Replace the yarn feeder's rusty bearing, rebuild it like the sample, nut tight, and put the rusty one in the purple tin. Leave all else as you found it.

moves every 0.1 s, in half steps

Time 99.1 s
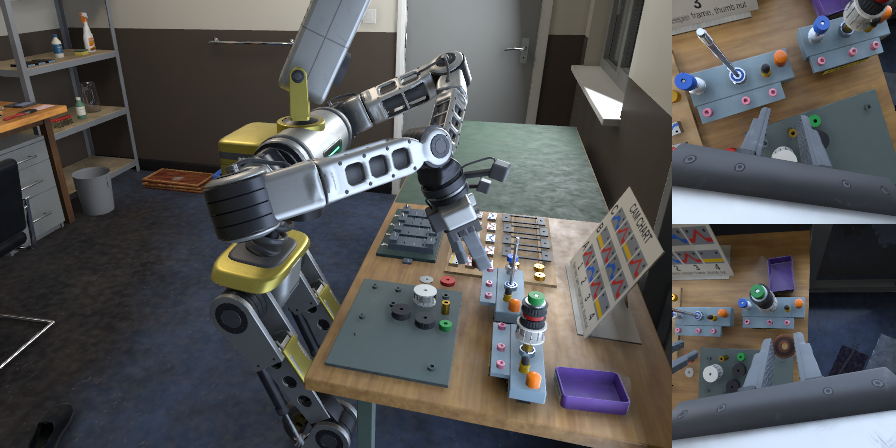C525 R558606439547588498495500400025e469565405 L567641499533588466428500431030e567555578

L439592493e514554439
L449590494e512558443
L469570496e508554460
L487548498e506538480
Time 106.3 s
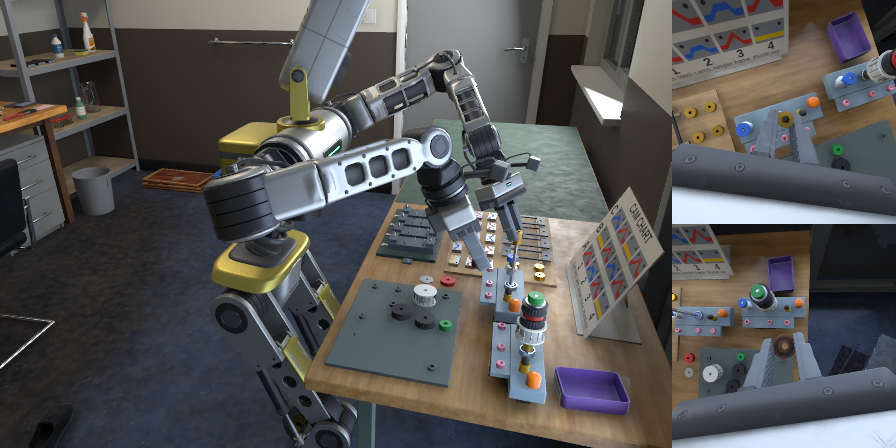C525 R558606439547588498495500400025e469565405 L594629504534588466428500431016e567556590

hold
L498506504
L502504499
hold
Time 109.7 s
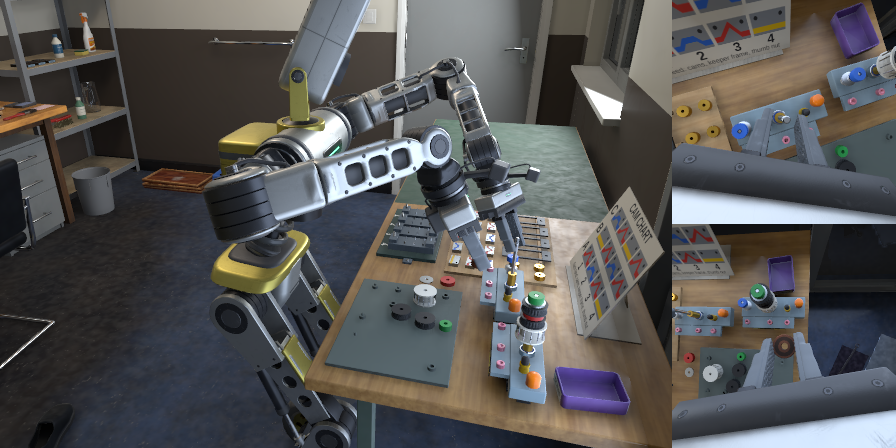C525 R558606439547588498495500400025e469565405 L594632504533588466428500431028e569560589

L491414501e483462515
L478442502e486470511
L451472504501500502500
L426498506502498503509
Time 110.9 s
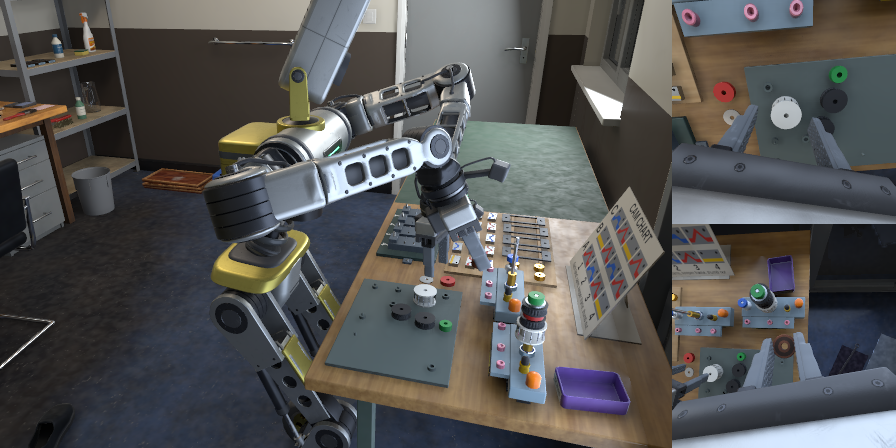C525 R558606439547588498495500400025e469565405 L552652509504600497445499416063e569561572

L461566505510492513500
L483546503
L497524499501500502500
L500508500
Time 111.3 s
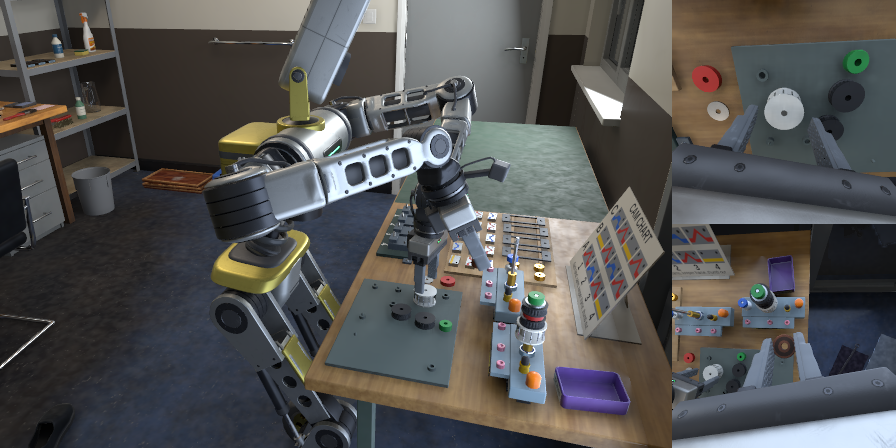C525 R558606439547588498495500400025e469565405 L548661509500600500447500415063e570568567

hold
hold
L500508500
L500518500
L500528500e501512490
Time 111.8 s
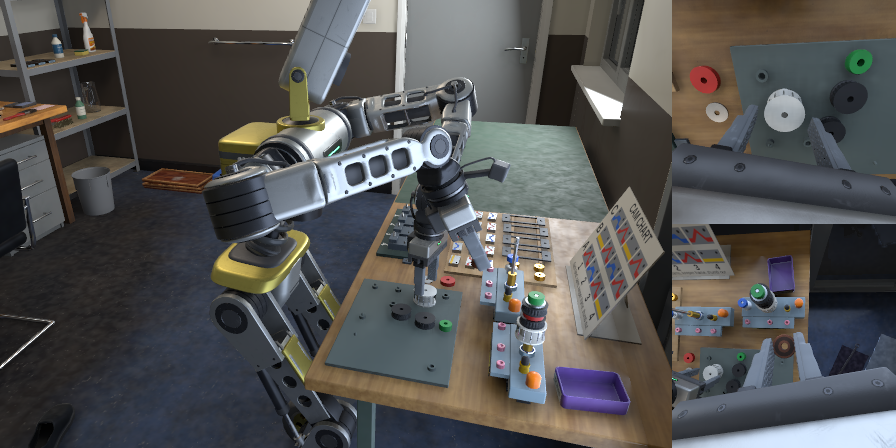C525 R558606439547588498495500400025e469565405 L548662510500600500447500415063e570569567

L500532500e501514490
L500526500e501512494
L500516500e501506497
L500508500
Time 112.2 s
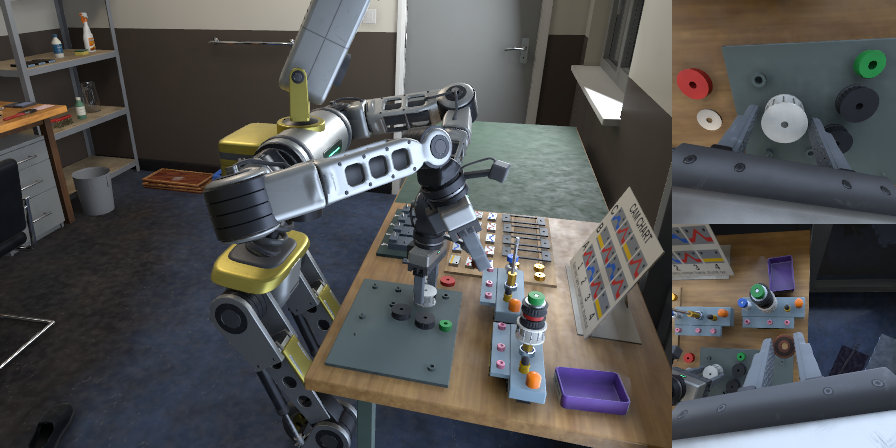C525 R558606439547588498495500400025e469566405 L548668510500600500447500415063e570572565

hold
hold
hold
L500500500500500500476
hold
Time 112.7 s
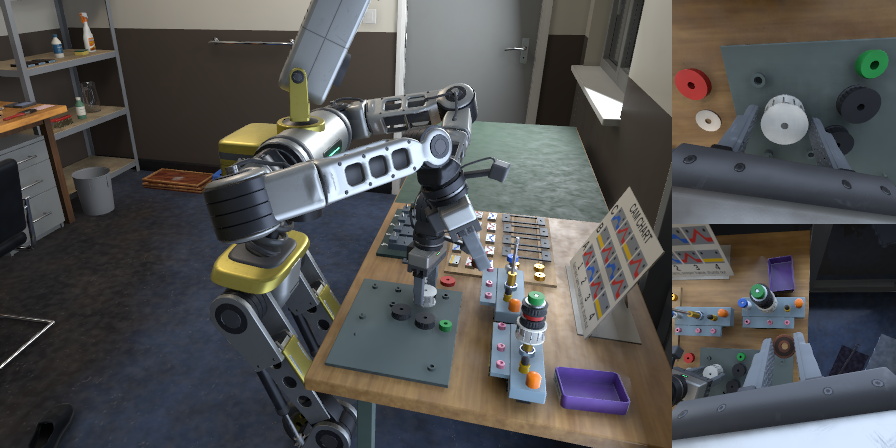C525 R558606439547588498495500400025e469566405 L548668510500600500447500415063e570572564

hold
hold
L500492500
L500476500
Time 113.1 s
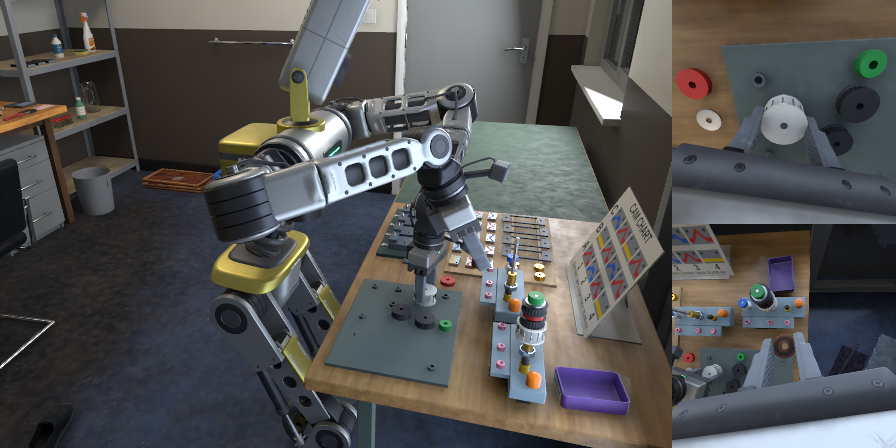C525 R558606439547588498495500400025e469566405 L548667510500600500447500415049e570571565

L506454499
L515430498
L530416496
L551414495
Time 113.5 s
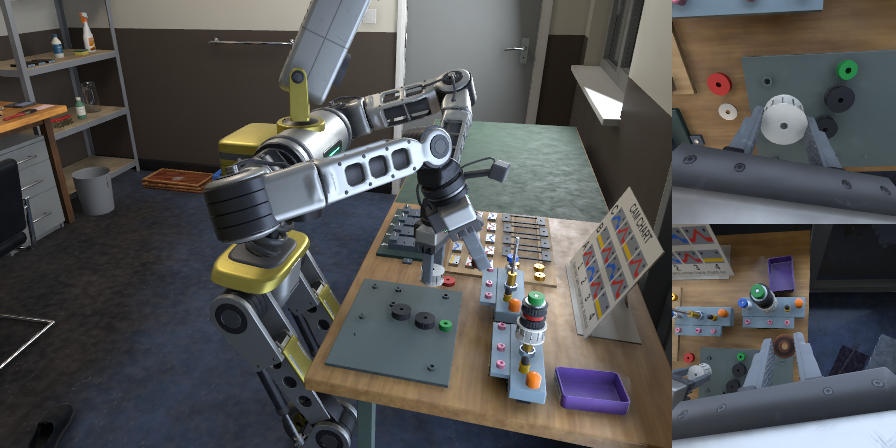C525 R558606439547588498495500400025e469566405 L553652509500600500447500415049e569564570

L565418491
L569418490
L569418490
L567418491
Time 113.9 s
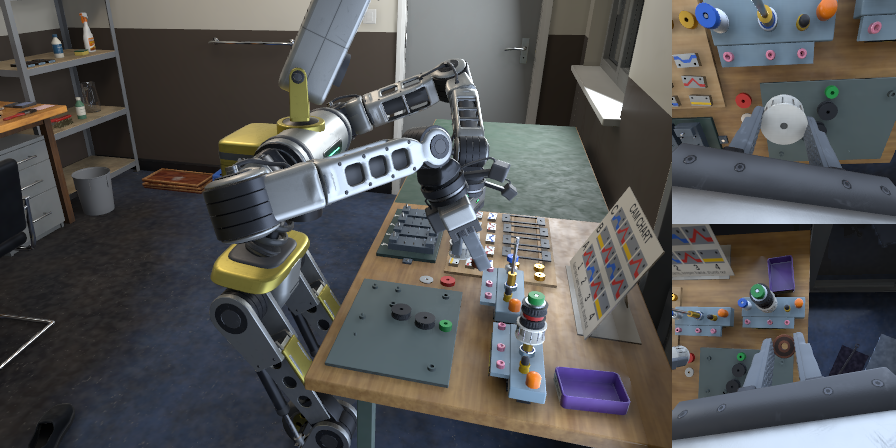C525 R558606439547588498495500400025e469566405 L568634507500600500447500415049e568559576

L569422493
L570426492
L575440489
L584462488
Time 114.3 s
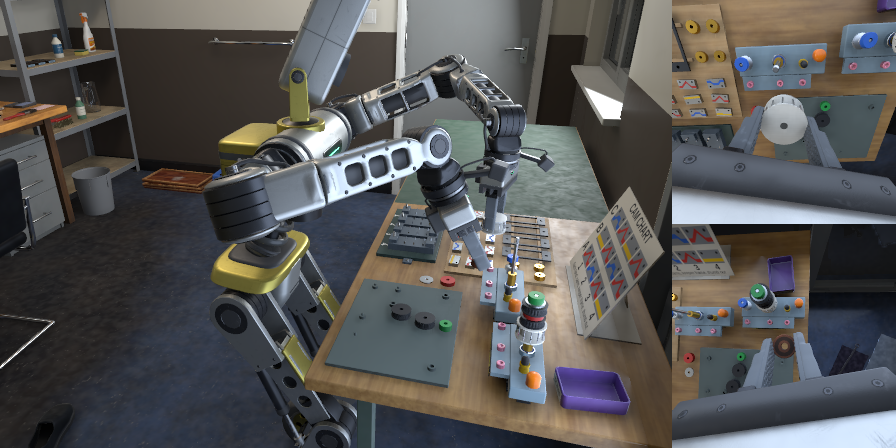C525 R558606439547588498495500400025e469566405 L581621505500600500447500415049e567556575

L576488491
L559508492
L535522495
L515526498e503508493
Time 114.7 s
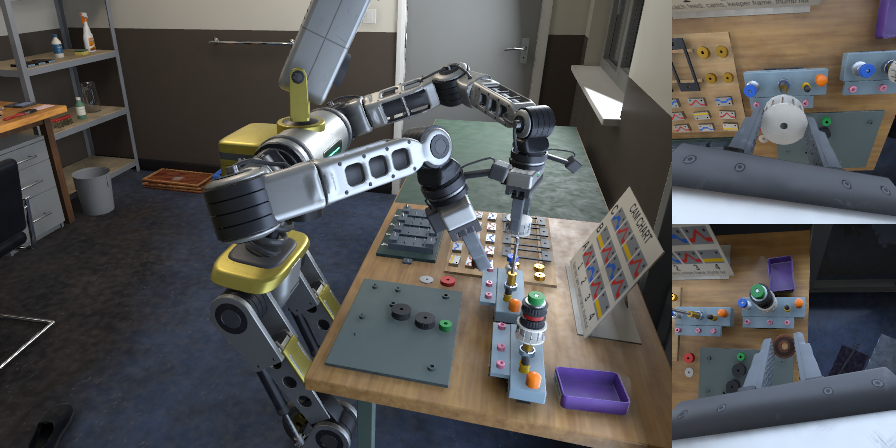C525 R558606439547588498495500400025e469566405 L594622504500600500447500415049e568560571

L504522500
hold
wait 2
L500500500
L500504500
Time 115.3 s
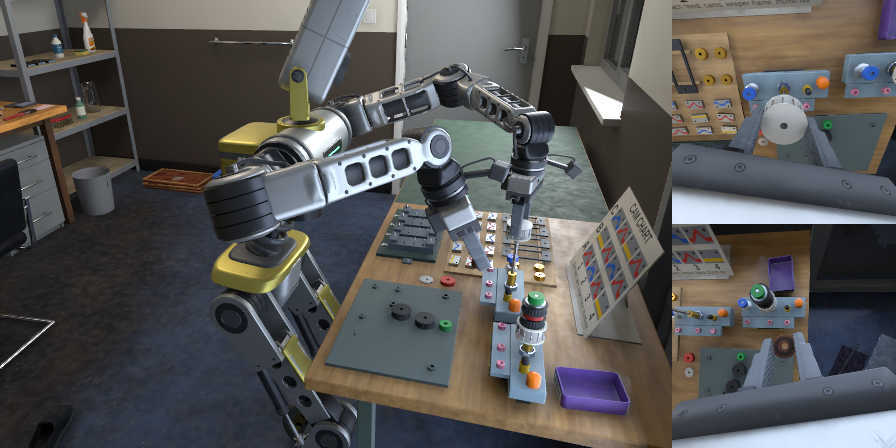C525 R558606439547588498495500400025e469565405 L594624504500600500447500415049e569561570

L500508500
L502510499
L502510499
L499510498
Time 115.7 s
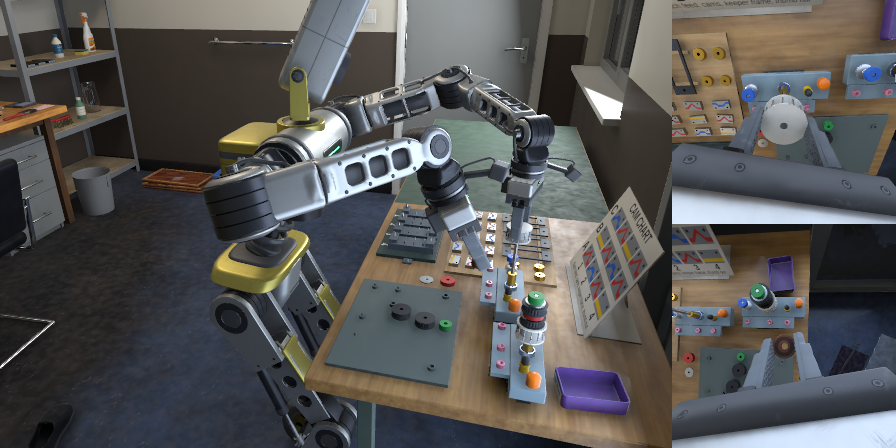C525 R558606439547588498495500400025e469565405 L594626504500600500447500415049e569562570

L498510497
L497510495
L496510493
L496510493
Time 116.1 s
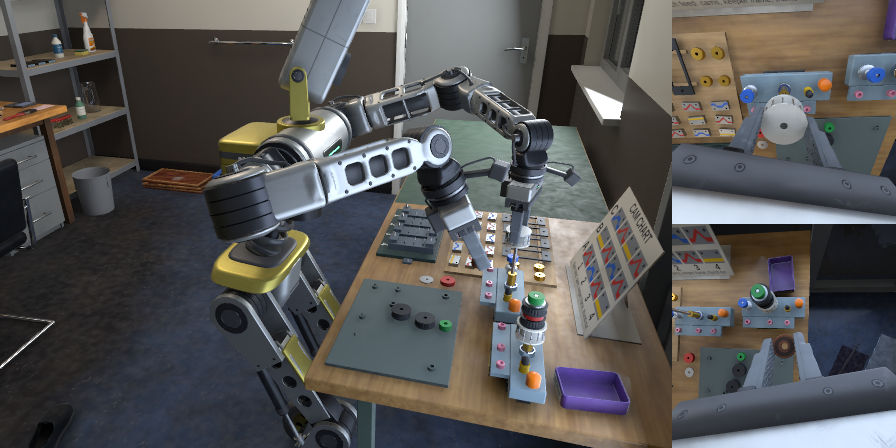C525 R558606439547588498495500400025e469565405 L594628504500600501448501415049e569563570

L496510493
L499508498
L501508502
L503510505498500501500
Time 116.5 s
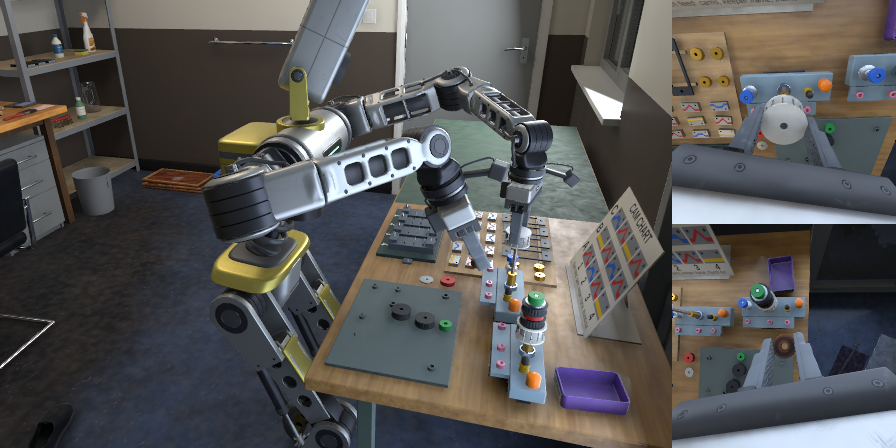C525 R558606439547588498495500400025e469565405 L594628504500600500447501415049e569563570

L505510509
L506510510
hold
L503502505
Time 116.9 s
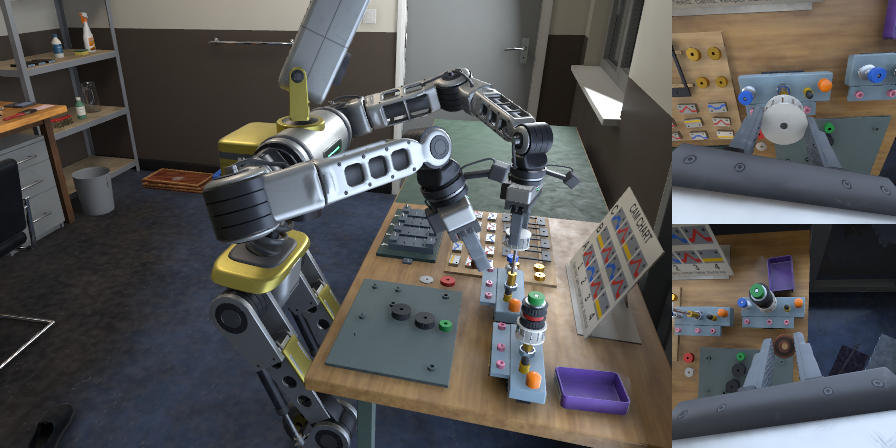C525 R558606439547588498495500400025e469565405 L594629504499600499447499415049e570564571

L501502502
L500502500
hold
L500500500
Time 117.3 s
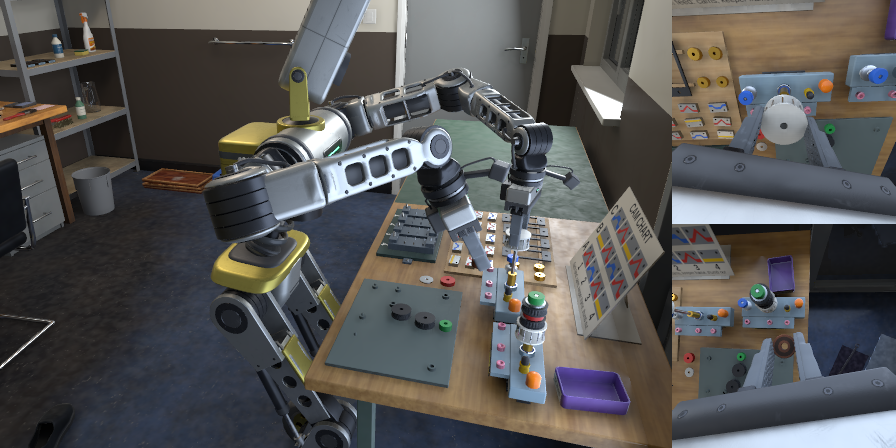C525 R558606439547588498495500400025e469565405 L594630504500600500448500415049e570564571

hold
hold
L500518500
L500540500
L500566500
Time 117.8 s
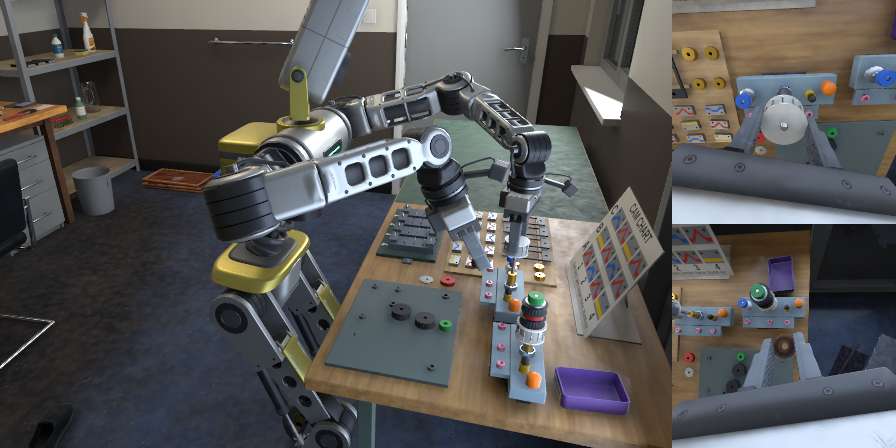C525 R558606439547588498495500400025e469565405 L594635504500600500448500415049e570565570

L500578500
L500562500
L500536500
L500514500
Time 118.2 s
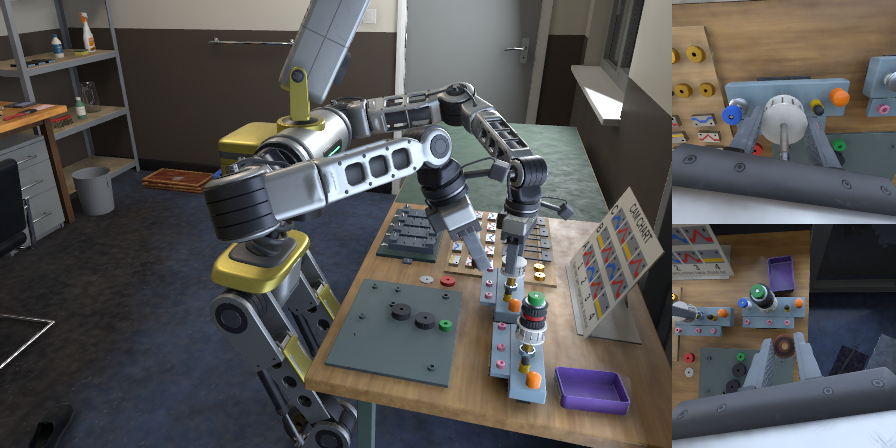C525 R558606439547588498495500400025e469565405 L594647504500600500448500415049e571572569

hold
hold
L500500500500500500513
hold
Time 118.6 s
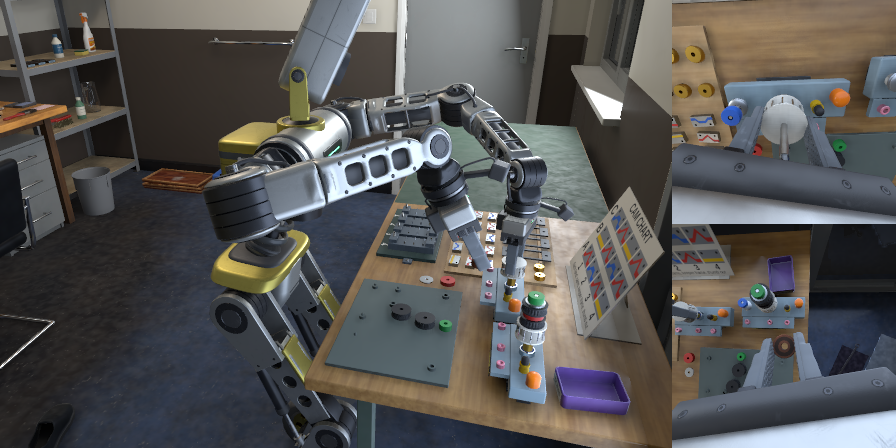C525 R558606439547588498495500400025e469565405 L594647504500600500448500415061e571572569

hold
hold
L500492500
L500476500
L500450500
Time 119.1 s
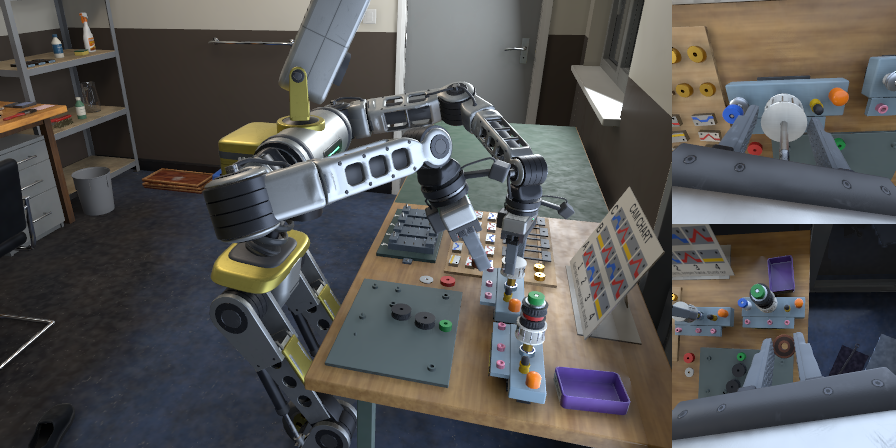C525 R558606439547588498495500400025e469565405 L594645504500600500448500415061e571571569

L500420500
L499408498
L497414499e486454504
L483438499
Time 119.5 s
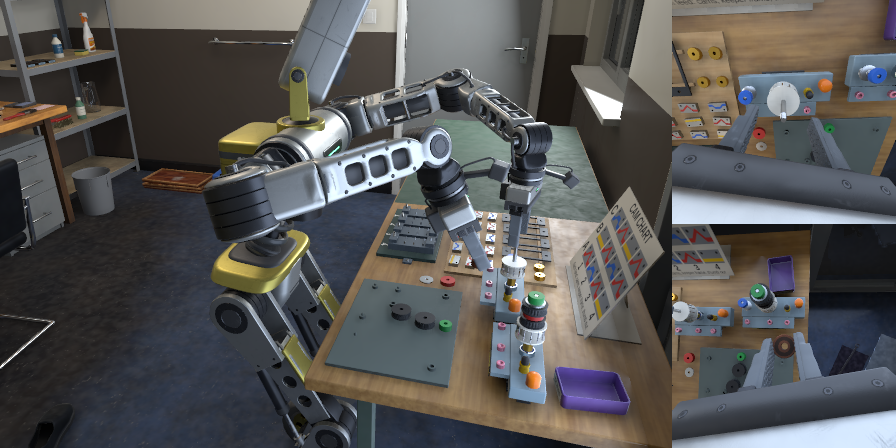C525 R558606439547588498495500400025e469565405 L594627504500600500448500415061e569562571

L462464495
L438490494
L417510490
L408532488500500500497
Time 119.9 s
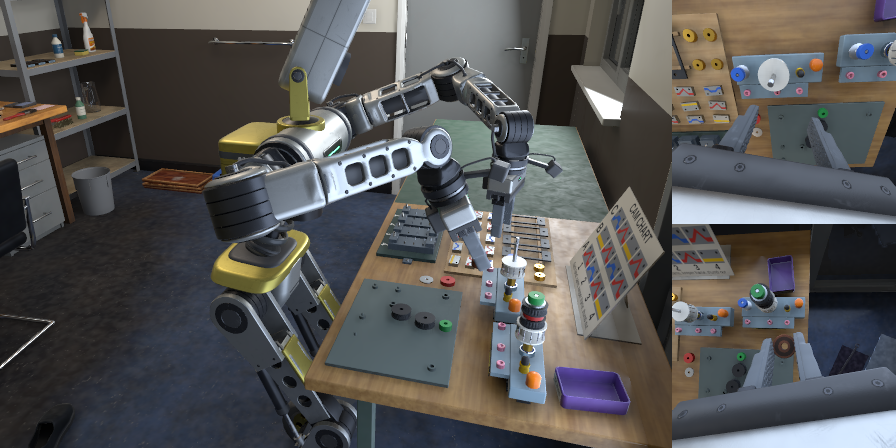C525 R558606439547588498495500400025e469565405 L582623502500600500448500415061e568557572

L408552488
L411562489
L413566488
L413566488
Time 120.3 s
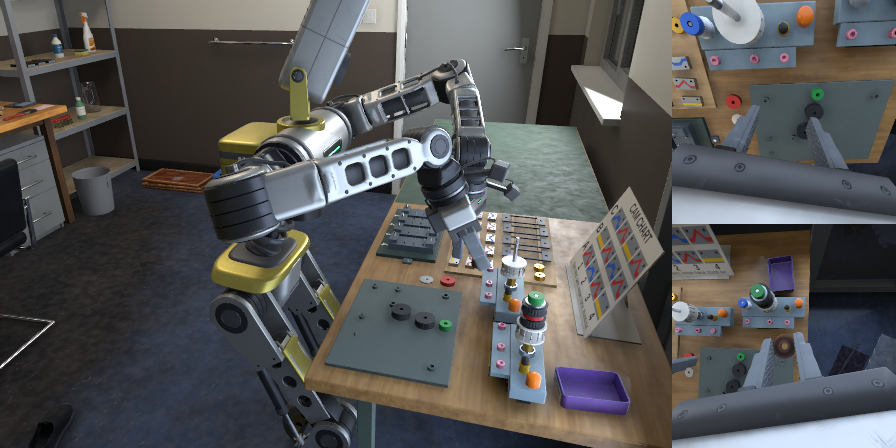C525 R558606439547588498495500400025e469565405 L565634500501600500448500415058e567559568

L414566490e494510459
L414564490498500501497e490512452
L414564490
L421566490
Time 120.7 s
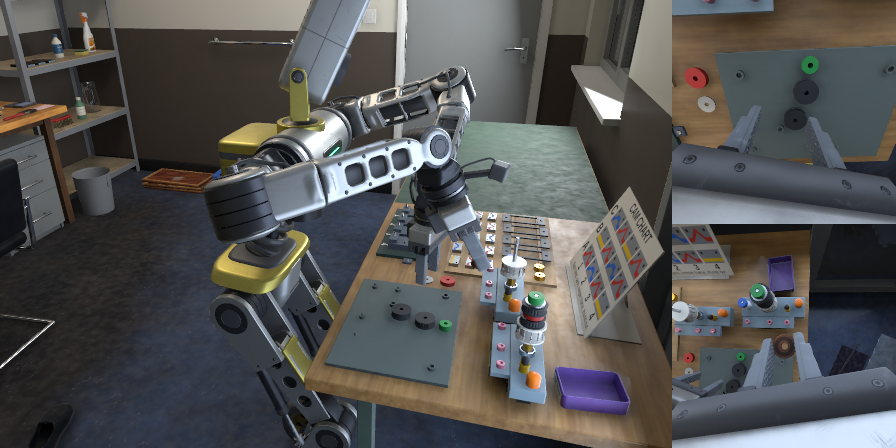C525 R558606439547588498495500400025e469565405 L546648498500600500448500415055e565562558

L432566492
L452560494
L476546496
L494530499
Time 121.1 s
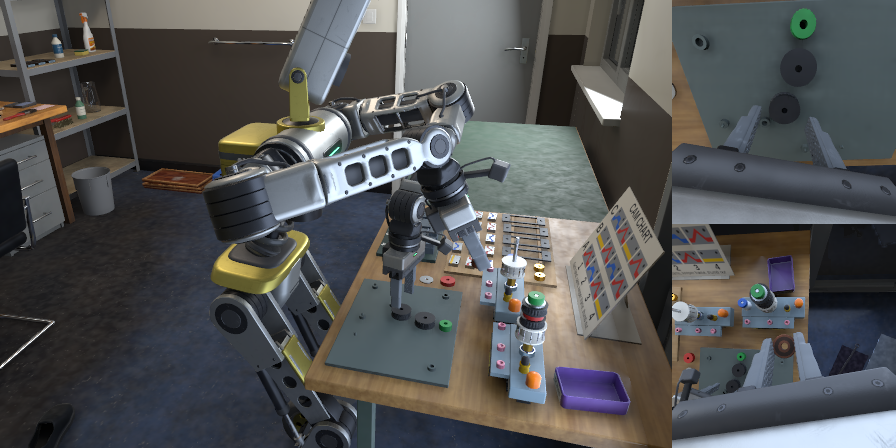C525 R558606439547588498495500400025e469565405 L533662496500600500448500415055e563568549

hold
L500502500
hold
hold
L500516500
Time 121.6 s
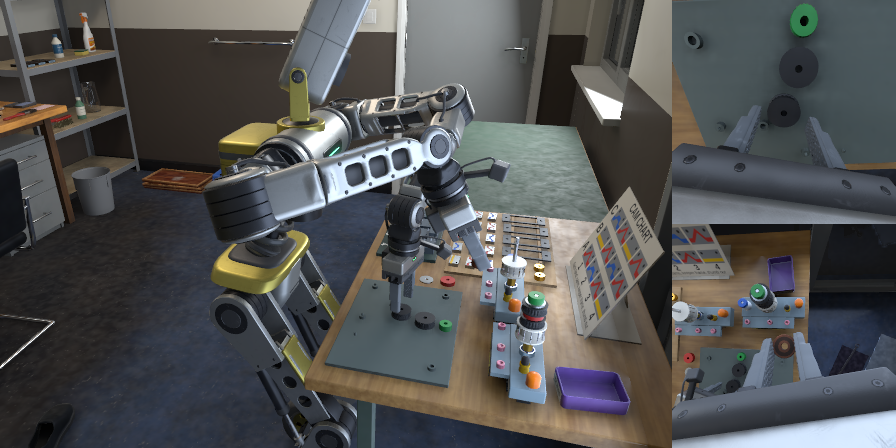C525 R558606439547588498495500400025e469565405 L533664496500600499448500415055e563569548

L500532500
L500534500
L500526500
L500514500
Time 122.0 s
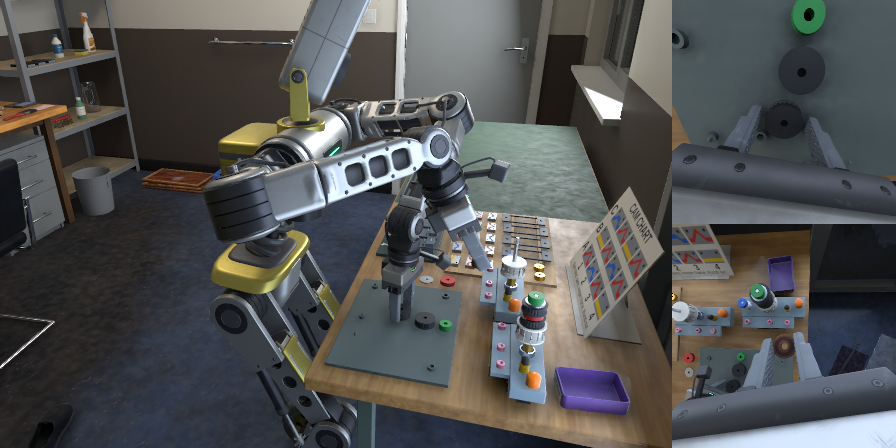C525 R558606439547588498495500400025e469565405 L533671496500600500448500415055e563573546

hold
hold
L500500500500500500477
hold
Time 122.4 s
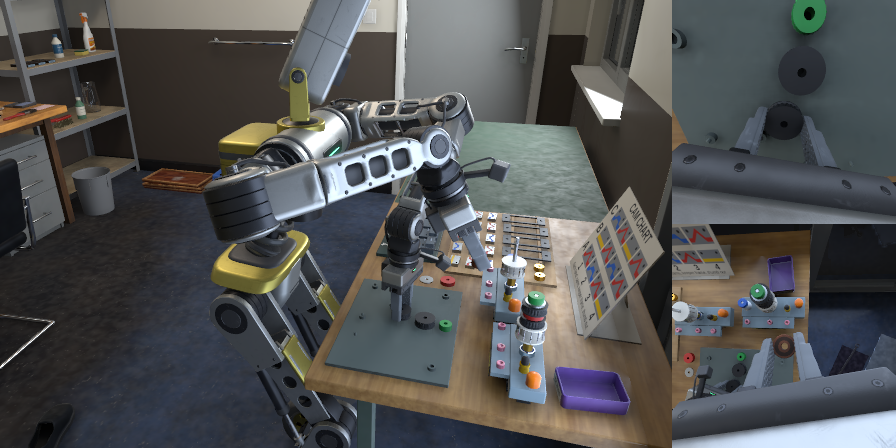C525 R558606439547588498495500400025e469565405 L533671496500600499448500415041e563573546

hold
hold
L500498500
L500484500
L502466499
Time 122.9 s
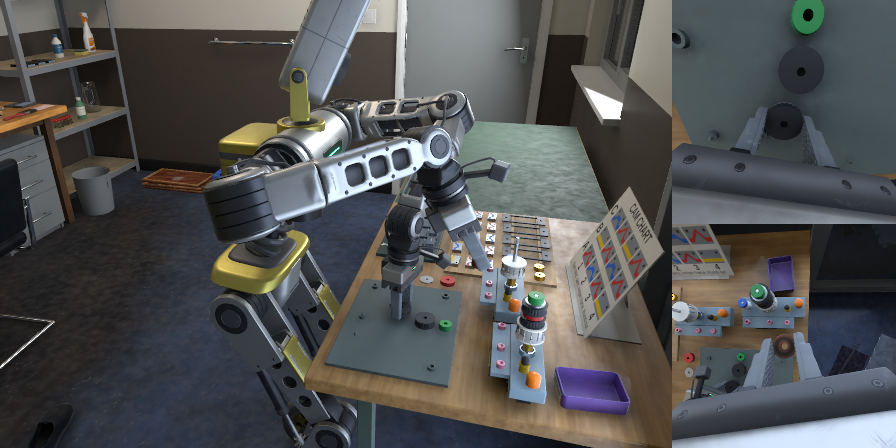C525 R558606439547588498495500400025e469565405 L533669496500600499448499415041e563572546

L510446501
L524430504
L546426507
L568430508
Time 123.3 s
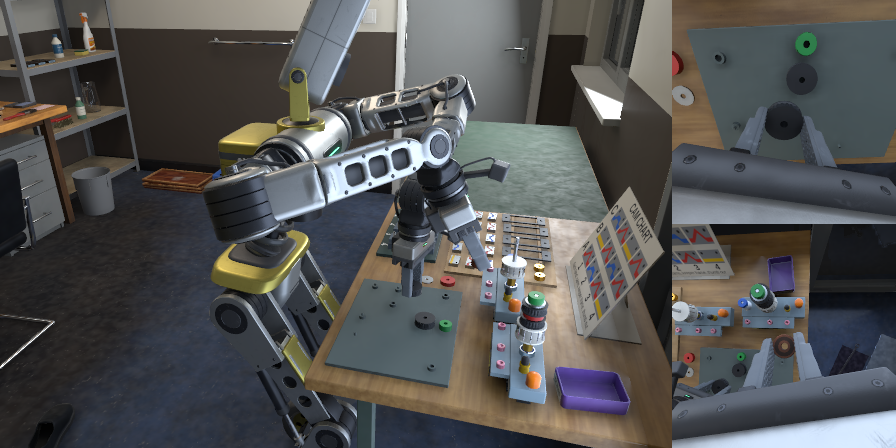C525 R558606439547588498495500400025e469565405 L540654497500600499448499415041e565565554

L581434509
L582434511
L582434511
L583432510
